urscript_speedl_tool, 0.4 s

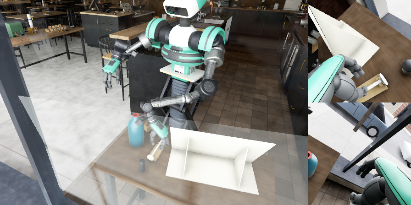R -216 493 1007, 0 100 0, -53 -1 -85, 46, tips 15 17 124, 24 77 125, 6 77 125, -10 40 66, -22 39 60. L 29 720 770, -15 99 7, -89 -17 43, 26, tips 15 -26 124, 24 -67 125, 6 -68 125, -10 -40 66, -22 -39 60. Base. Camera 802, 1 52 86, 100 -2 0

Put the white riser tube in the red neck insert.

speedl(in_tool([0.000, 0.000, 0.000, 0.00, 0.00, 0.00]), a=5) # right
rq_move(132) # right
set_thumb([0.000, 0.000, 0.000]) # right
set_index([0.000, 0.000, 0.000]) # right
set_middle([0.000, 0.000, 0.000]) # right
set_ring([0.000, 0.000, 0.000]) # right
set_little([0.000, 0.000, 0.000]) # right
speedl(in_tool([0.000, 0.020, 0.093, -0.01, 0.02, 0.00]), a=5) # left
rq_move(186) # left
set_thumb([0.000, 0.000, 0.000]) # left
set_index([0.000, 0.000, 0.000]) # left
set_middle([0.000, 0.000, 0.000]) # left
set_ring([0.000, 0.000, 0.000]) # left
set_little([0.000, 0.000, 0.000]) # left
set_base([0.000, 0.000, 0.000])
